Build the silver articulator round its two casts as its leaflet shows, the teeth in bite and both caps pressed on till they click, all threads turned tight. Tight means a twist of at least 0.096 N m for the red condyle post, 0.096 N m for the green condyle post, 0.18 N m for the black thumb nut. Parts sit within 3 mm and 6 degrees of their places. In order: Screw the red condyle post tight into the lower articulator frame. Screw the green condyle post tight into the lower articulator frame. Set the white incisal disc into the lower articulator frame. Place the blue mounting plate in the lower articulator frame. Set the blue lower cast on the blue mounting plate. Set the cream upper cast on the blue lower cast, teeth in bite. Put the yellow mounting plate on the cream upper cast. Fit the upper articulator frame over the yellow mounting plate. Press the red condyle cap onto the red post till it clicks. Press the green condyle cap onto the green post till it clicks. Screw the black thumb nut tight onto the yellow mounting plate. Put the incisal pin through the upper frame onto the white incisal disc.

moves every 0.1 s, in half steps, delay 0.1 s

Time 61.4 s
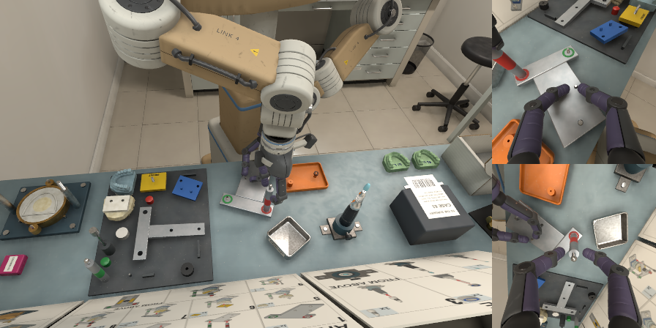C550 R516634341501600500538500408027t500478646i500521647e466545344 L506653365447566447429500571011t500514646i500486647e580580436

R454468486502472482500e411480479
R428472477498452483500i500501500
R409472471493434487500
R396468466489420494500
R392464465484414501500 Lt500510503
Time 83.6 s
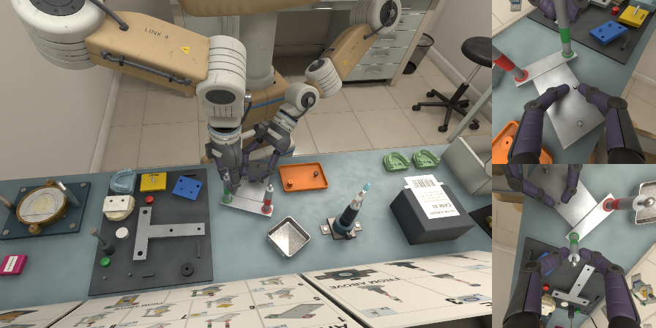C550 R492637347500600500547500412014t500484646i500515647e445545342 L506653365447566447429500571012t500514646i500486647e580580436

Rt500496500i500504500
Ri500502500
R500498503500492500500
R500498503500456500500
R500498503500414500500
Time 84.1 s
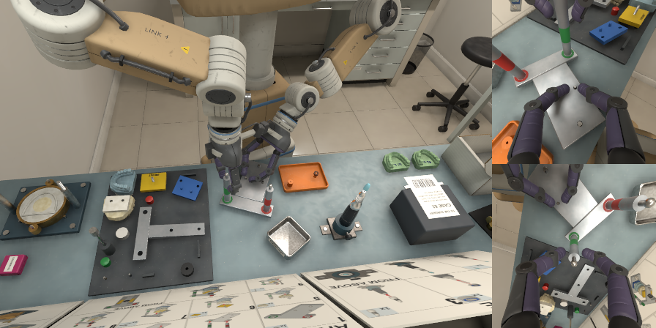C550 R492637347500600500549500413024t500479646i500520647e445545342 L506653365447566447429500571012t500514646i500486647e580580436

R499498501500392500500e506480492
R499498501500386500500 Lt500507502
R499498501500386500500
R500498503500386500500
R500498503501386499500e512478492 Li500495502
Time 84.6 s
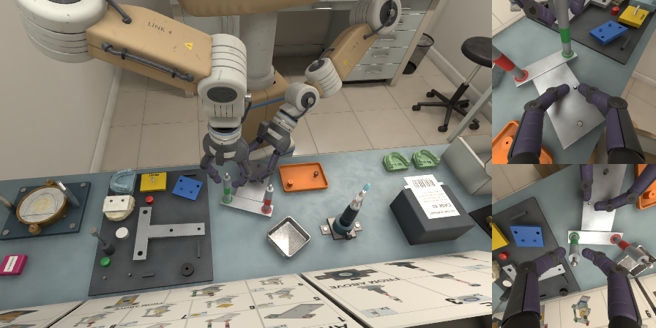C550 R492637347500600500599500484024t500479646i500520647e446541340 L506653365447566447429500571012t500514646i500486647e580580436

R499496501500386500500
R499496501500388500500 Lt500507503
R499498501500384500500
R499498501500388500500
R499498501500388500500e517478495
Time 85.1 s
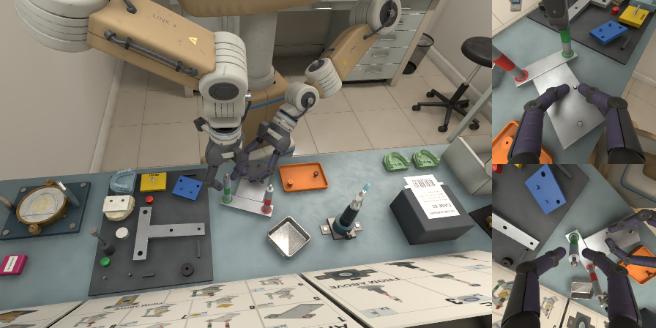C550 R492637348500600500565499576024t500479646i500520647e449537339 L506653365447566447429500571012t500514646i500486647e580580436

R501498501500386500500
R501496501500388500500
R499496501500388500500
R499498501500388500500
R499498501500386500500
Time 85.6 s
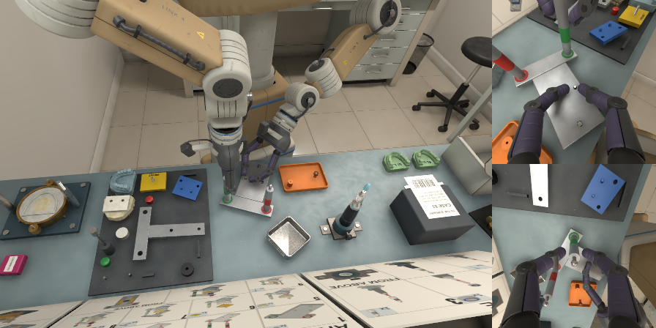C550 R493637347500600500470499595024t500479646i500520647e453532338 L506653365447566447429500571012t500514646i500486647e580580436

R499498501500388500500e507490499
R499498501500390500500e500500500
R499498501500388500500
R499498501500386500500e500500500 Li500496502
R500496503501388499500
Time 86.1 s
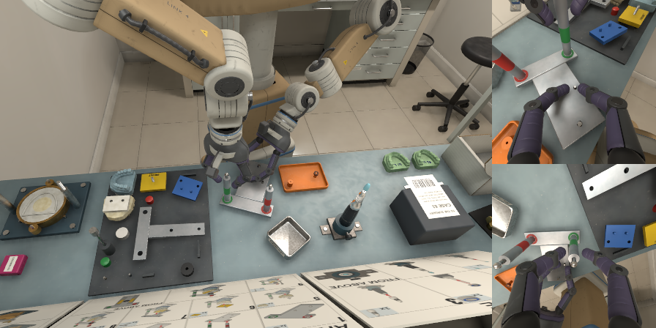C550 R492637347499600500403499524024t500479646i500520647e455529337 L506653365447566447429500571012t500514646i500485647e580580436

R498498504501388499500e497502500
R499498501499386499500e497502500
R499498501499386499500e496508501
R499496501500388500500
R499498501500388500500
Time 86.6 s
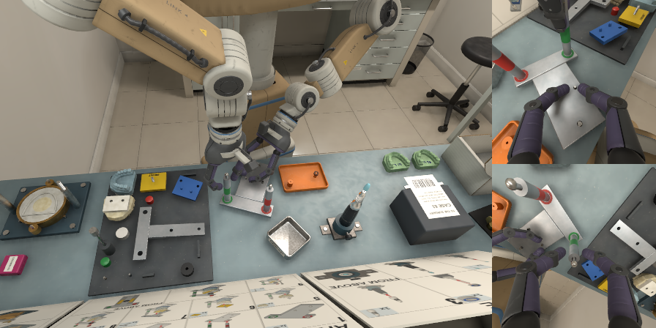C550 R493637347500600500429500430024t500479646i500520647e454530337 L506653365447566447429500571012t500514646i500486647e580580436

R499498501500396500500t500505500i500495500
R500498503500432500500
R499498501500474500500t500505500i500495500
R499498501t500505500i500495500
Rt500505500i500495500 Li500496501
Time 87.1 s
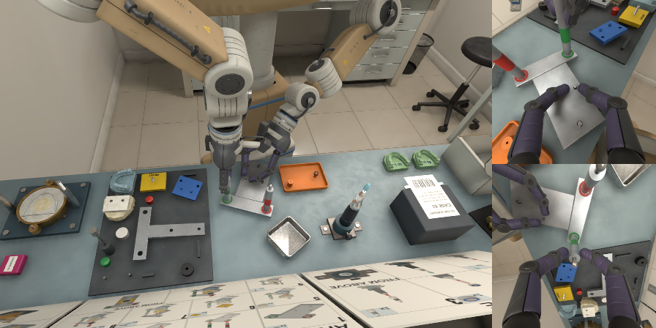C550 R493637348500600499491499400016t500484646i500516647e456527337 L506653365447566447429500571012t500514646i500486647e580580436

Rt500501499i500498499
Rt500506497i500491496
Rt500510495i500484493
Rt500513494i500481491 Li500497502
hold
Rt500513495
hold
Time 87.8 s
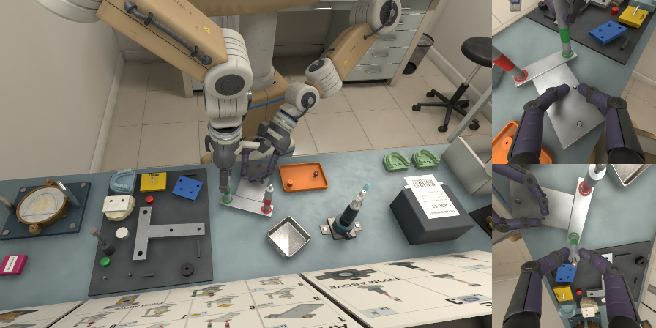C550 R493637347500600500491500400010t500486645i500513646e456527337 L506653365447566447429500571012t500514646i500486647e580580436

Li500497501
hold
hold
R499496501500544500500
R499498501500590500500
R499498501500612500500 Li500498501
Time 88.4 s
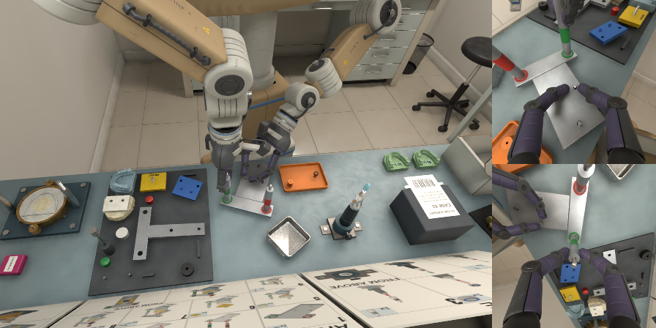C550 R492637348500600500471500404010t500487646i500513646e456528337 L506653365447566447429500571012t500514646i500486647e580580436

R499496501500612500500 Lt500508502
R499496501500612500500
R499498501499614501500
R499498501499614501500
R499498501499614501500 Lt500507503
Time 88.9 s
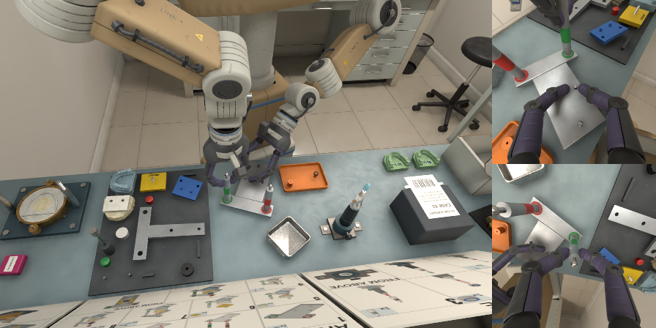C550 R493637347499600500403499474010t500487646i500513646e451533338 L506653365447566447429500571012t500514645i500486646e580580436

R499498501500614500500
R499498501500614500500
R499496501500612500500 Li500498502
R499496501499614501500e493514504
R499498501499614501500
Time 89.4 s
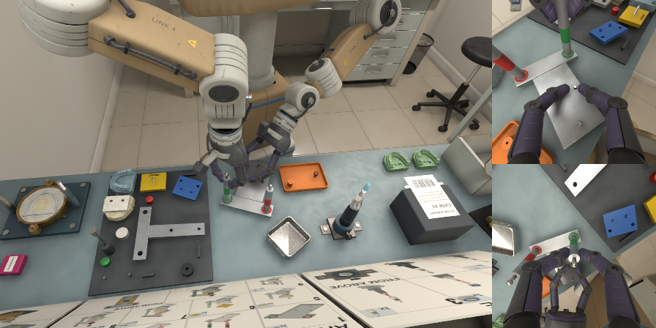C550 R493637347500600501427499569010t500486646i500513646e448539339 L506653365447566447429500571012t500514646i500486647e580580436

R499498501500614500500
R497498503500614500500
R497498503500614500500
R497496503500612500500e494512506 Li500497501
R499498501500612500500 Lt500506503
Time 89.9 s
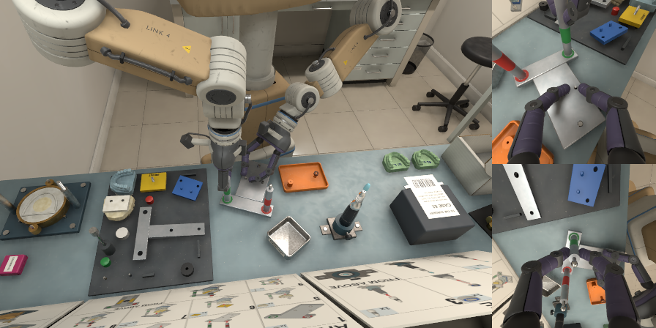C550 R492637347500600501521499598010t500487646i500513646e445544341 L506653365447566447429500571011t500515646i500486647e580580436

R499498501500610500500e503500500
R498496504500612500500 Li500497501
R500496503500614500500e501504501
R500498503500614500500e501498499
R500498503500612500500 Lt500507502
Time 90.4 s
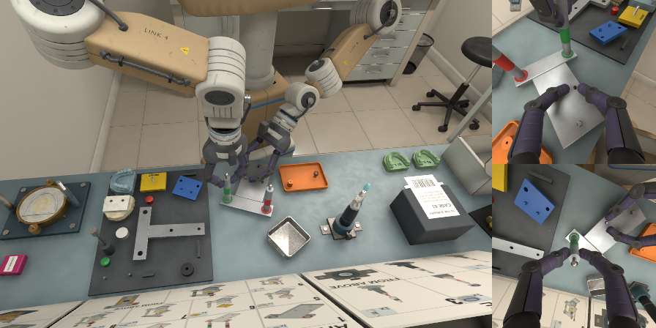C550 R492637347500600500594500534010t500487646i500514646e444545342 L506653365447566447429500571011t500513646i500485647e580580436

R500496503500614500500e503494497
R499496501500612500500
R500498503500614500500e501496499
R500498503500614500500e501498499 Li500498501
R500496503500606500500t500509496i500486494
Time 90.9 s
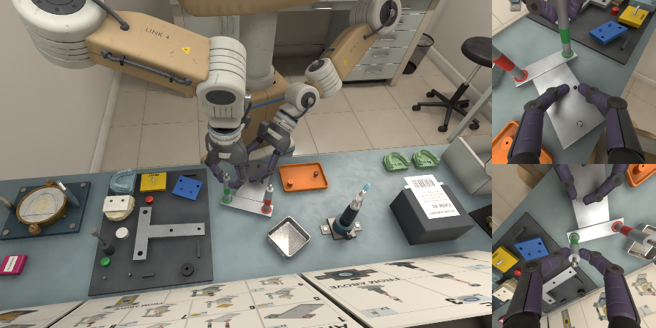C550 R492637348500600500579500438010t500487646i500514646e445545342 L506653365447566447429500571012t500514646i500486647e580580436

R499496501500570500500t500503499i500495499
Rt500499500i500501500
Rt500497500i500503500
Rt500495500i500505500
Rt500494500i500505500 Lt500507502
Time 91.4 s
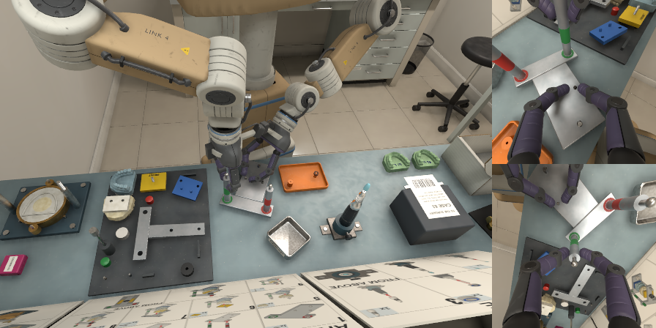C550 R492637348500600500547500412015t500484646i500516647e445546342 L506653365447566447429500571012t500514646i500486647e580580436

Rt500496500i500503500
hold
R500498503499492499500 Lt500507503i500498501
R500498503499456499500
R499498501500414500500e507484493
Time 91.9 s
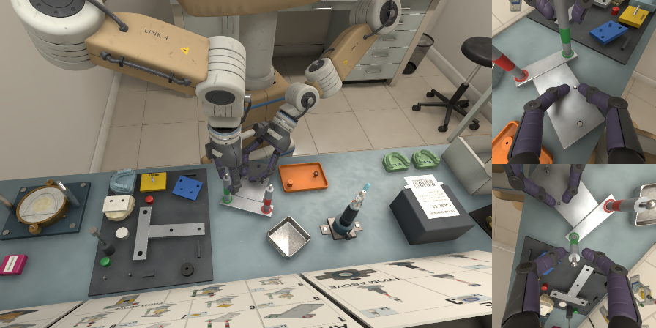C550 R492637348500600499552499414024t500480646i500520647e444546342 L506653365447566447429500571012t500514645i500486646e580580436

R500498500500390500500
R500498503500388500500 Li500499501
R500498503500388500500
R499498501500388500500e512478492
R499496501500386500500
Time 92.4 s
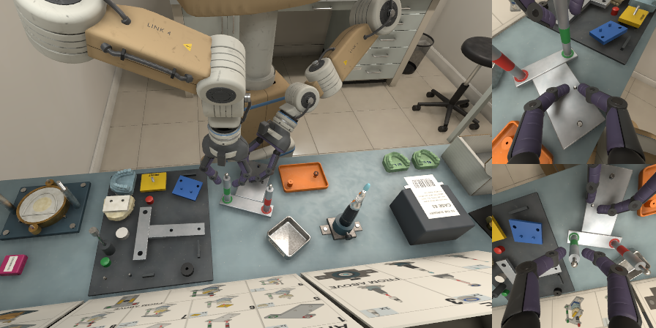C550 R493637347501600500600499494024t500480646i500520647e446542341 L506653365447566447429500571012t500514646i500486647e580580436

R499496501500386500500
R499498501500386500500
R499498501500388500500
R500498503500386500500e519478493
R500498503500388500500
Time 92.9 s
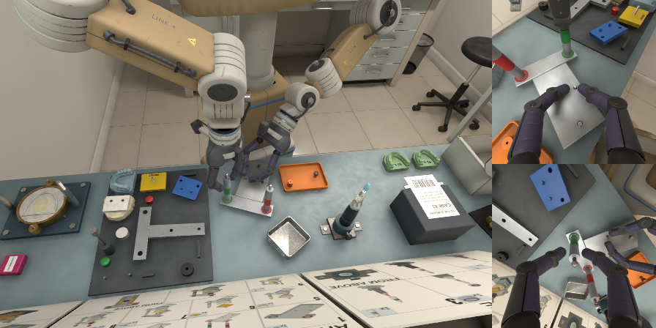C550 R492637347501600500558499582024t500480646i500520647e448537339 L506653365447566447429500571012t500514646i500486647e580580436

R500496500500386500500
R499496501500386500500
R499498501500384500500
R499498501500386500500e521476496
R499498501500386500500e514484498
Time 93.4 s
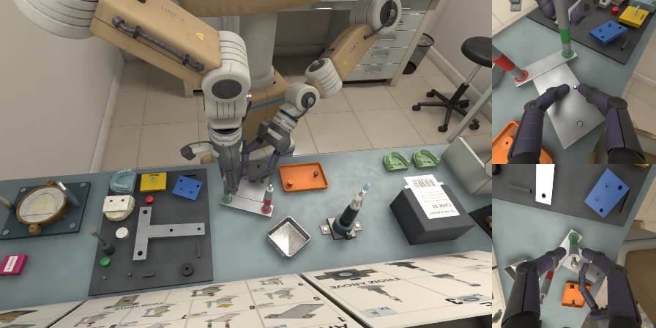C550 R492637347500600501461499592024t500480646i500520647e452532338 L506653365447566447429500571012t500514646i500486647e580580436

R500498503499386499500
R499498501499388499500e501504501 Li500499501
R499496501500388500500
R499498501500388500500e500502500
R500498503500388500500
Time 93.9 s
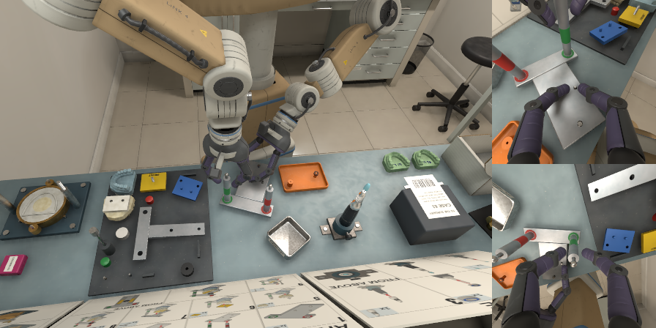C550 R492637347499600500401499514024t500480646i500520647e454530337 L506653365447566447429500571011t500514646i500486647e580580436

R497498503500388500500e499506501
R499496501500388500500
R499498501500386500500e497502500
R501498501500386500500
R499498501500386500500
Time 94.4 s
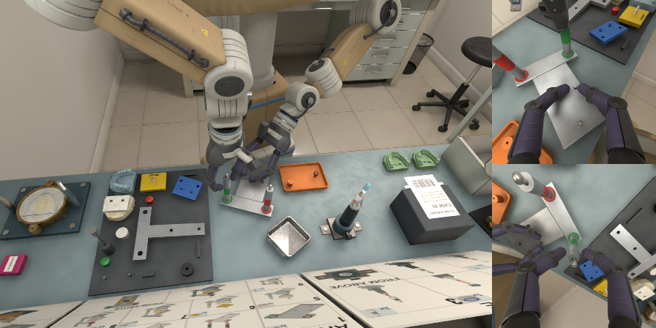C550 R492637347499600500436499423024t500480646i500520647e455529337 L506653365447566447429500571011t500514646i500486647e580580436

R499496501501394499500t500505500i500495500
R499498501501430499500
R499498501500472500500t500505500i500495500
Rt500505500i500495500
Rt500503500i500495500
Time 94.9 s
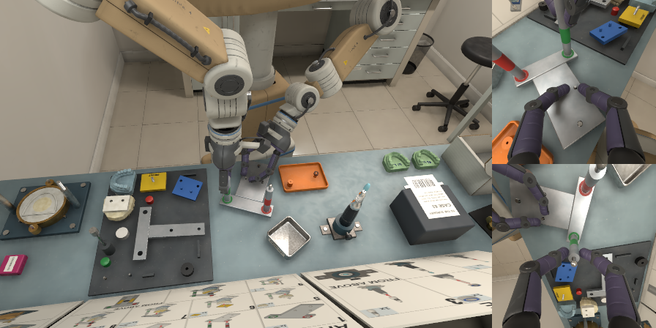C550 R492637347500600500492500400014t500484646i500515647e457527337 L506653365447566447429500571011t500514646i500486647e580580436

Rt500502499i500496499
Rt500507496i500489495
Rt500512494i500483491 Lt500506502
Rt500513494i500481491
Rt500513495
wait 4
R501496501
hold
hold
R500496503499544499500
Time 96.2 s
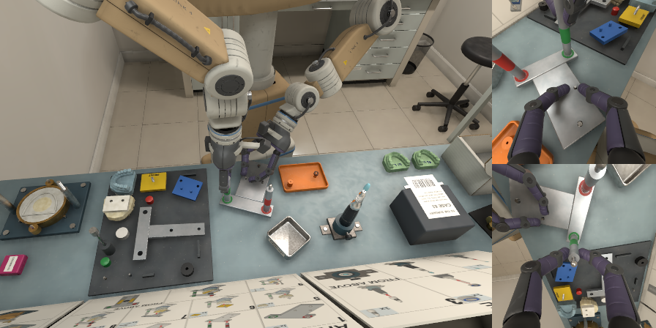C550 R492637347499600500491500400010t500486646i500513646e457527337 L506653365447566447429500571011t500514646i500486647e580580436

R500496503499590499500 Li500498500
R500496503500612500500
R500496503500614500500
R500496503500612500500 Lt500506503
R500496503500614500500 Li500499501
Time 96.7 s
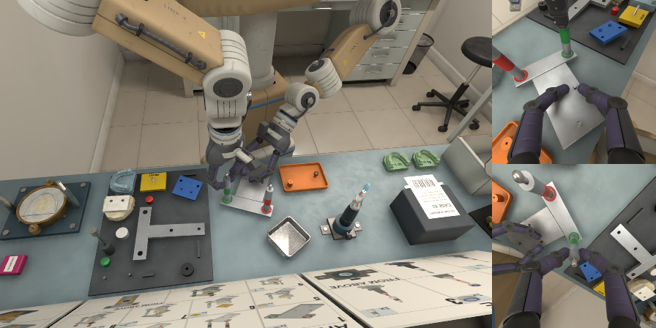C550 R492637348500600500422500438010t500486646i500513646e453531337 L505653365447566447429500571012t500514645i500485646e580580436

R501496501500616500500
R501496501500614500500 Lt500507503i500500501
R500496503499614501500
R500496503499612501500
R500496503500614500500
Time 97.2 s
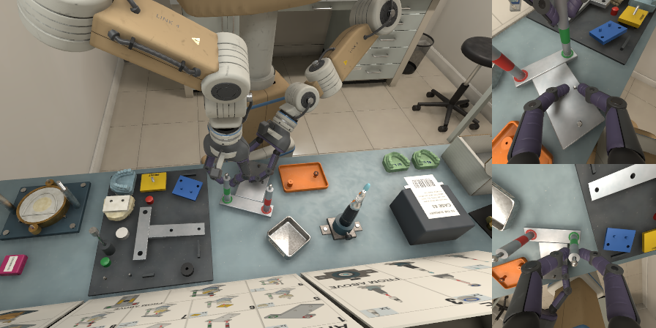C550 R493637348499600500406499535010t500486646i500513646e450537339 L506653365447566447429500571011t500513646i500485647e580580436

R500496503500612500500 Li500500501
R500496503500612500500 Lt500507502
R500496503500614500500
R500496503500614500500e496510504 Lt500507502
R500498503500616500500
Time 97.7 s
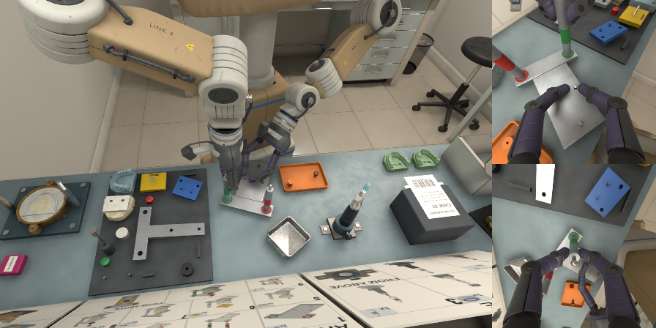C550 R493637348500600500479500598010t500486646i500513646e446542340 L506653365447566447429500571011t500514646i500486647e580580436

R500496503500614500500 Li500499500
R499496501500614500500
R500496503500612500500e501504501
R500496503500614500500
R500496503500612500500e504496499
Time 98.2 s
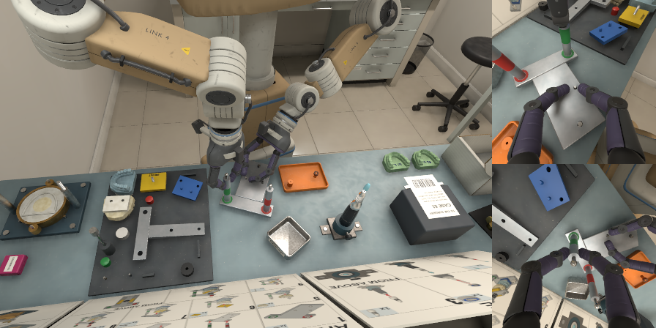C550 R493637347500600500573500569010t500486646i500513646e445545342 L506653365447566447429500571012t500514645i500486646e580580436

R500496503500614500500e503496497 Li500500501
R500496503500612500500
R500496503501614499500e500500500
R500496503501616499500
R500496503500612500500e504496499 Lt500506503
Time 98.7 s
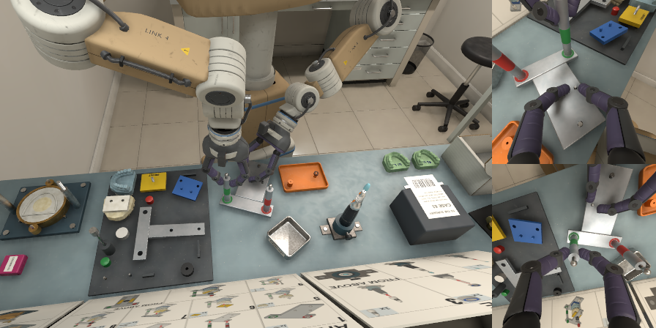C550 R493637347500600500596500474010t500486646i500513646e445545342 L506653365447566447429500571011t500514646i500486647e580580436

R500496503500612500500e504496499
R500496503500608500500t500510496i500486494
R500496503500568500500t500503499i500495499
Rt500499500i500501500
Rt500497500i500503500
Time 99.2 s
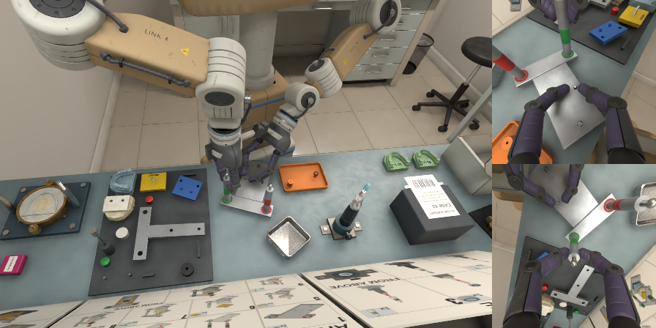C550 R492637347500600500547500412012t500486646i500514647e444546342 L506653365447566447429500571011t500514646i500486647e580580436

Rt500495500i500505500
Rt500495500i500505500
hold
hold
R499498501500494500500
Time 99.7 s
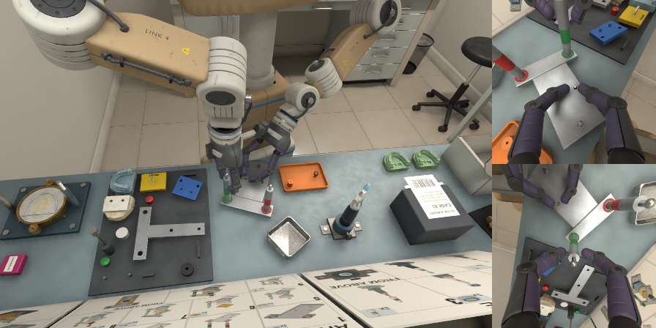C550 R493637347500600500548500412024t500479646i500520647e445546342 L506653365447566447429500571011t500514646i500486647e580580436

R500498503500456500500
R500498503500412500500
R500498503500390500500e507480490
R500498503500386500500
R499498501500386500500 Lt500507502
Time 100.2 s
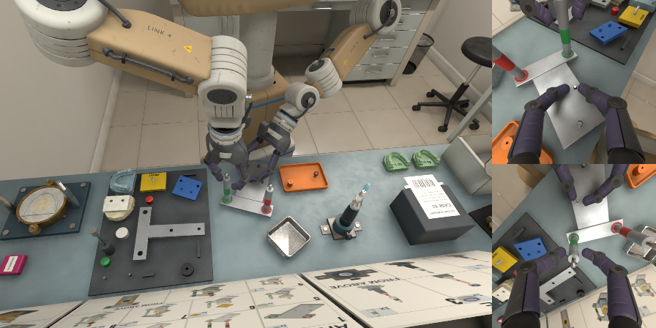C550 R493637348500600500590500456024t500479646i500520647e446544341 L506653365447566447429500571011t500514646i500486647e580580436

R499498501500388500500
R499498501501386499500e510480493
R499496501500386500500 Li500499500
R499496501500386500500
R500498503500386500500
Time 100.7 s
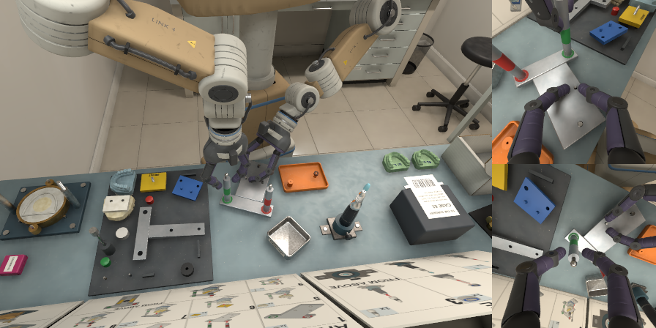C550 R493637347500600500584500554024t500479646i500520647e448539339 L506653365447566447429500571011t500514646i500486647e580580436

R500498503500384500500e516478493
R501496501500386500500
R500496500500386500500
R499498501500392500500
R497498503500432500500
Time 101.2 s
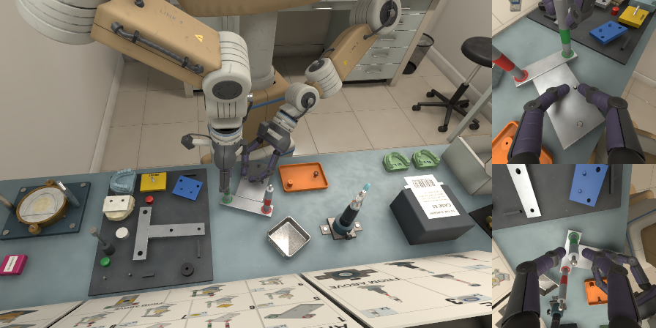C550 R493637348500600500498500600024t500479646i500520647e451534338 L506653365447566447429500571012t500514645i500486646e580580435

hold
R499498501500496500500
hold
Li500500501
hold
R501498501
R500498500t500506500i500494500 Lt500506503
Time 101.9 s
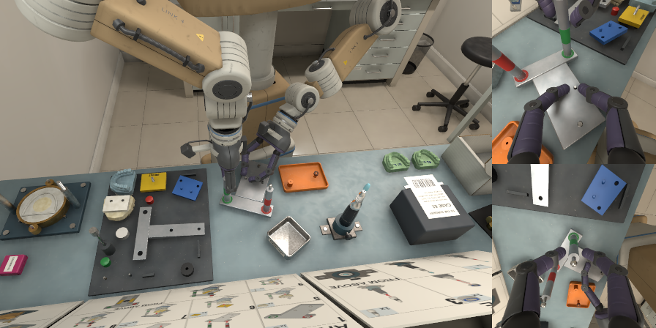C550 R493637348500600501477499597024t500479646i500520647e452533338 L506653365447566447429500571012t500514646i500486646e580580436

hold
Rt500506500i500494500
Rt500506500i500494500
Rt500503500i500499500
Rt500511495i500482492
Rt500522487i500466480
